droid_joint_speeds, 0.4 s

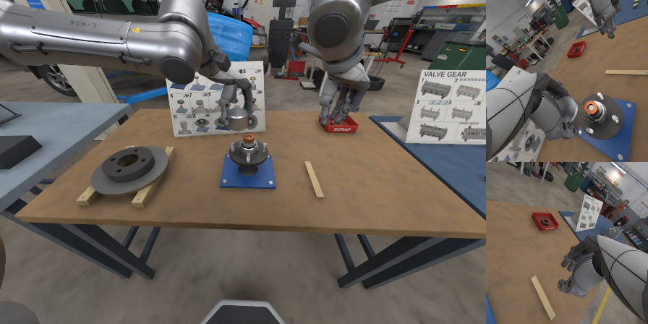R joints 134 62 -112 104 -82 95 -65, 544 -216 210, 0 0 -100, 50 -86 0, 27, tips 15 29 134, 25 72 135, 7 72 135, -11 44 72. L joints 109 62 -81 124 87 -58 53, 569 34 195, 0 0 -100, -77 64 0, 54, tips 13 -15 134, 26 -84 135, 7 -85 135, -12 -47 60. Torso joints 528. Base. Camera 139 3 413, 74 2 -67, 3 -100 0

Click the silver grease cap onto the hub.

[0.00, 0.00, 0.00, 0.00, 0.00, 0.00, 0.00, 0.73, 0.000, 0.000, 0.000, 0.000, 0.000, 0.000, 0.000, 0.000, 0.000, 0.000, 0.000, 0.000, -0.02, -0.15, -0.05, 0.11, -0.23, 0.00, 0.31, 0.62, 0.000, -0.002, 0.001, 0.000, 0.000, 0.000, 0.000, 0.000, 0.000, 0.000, 0.000, 0.000, 0.001, 0.000, 0.000, 0.000]
